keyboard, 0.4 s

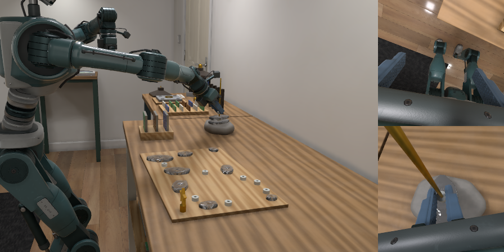R 130 299 1427, 59 71 39, 56 0 -83, 15. L -336 137 1520, 0 100 0, 40 0 -92, 110. Base. Camera 387, 0 25 97, 100 -2 0

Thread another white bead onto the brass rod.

R> f10 x15
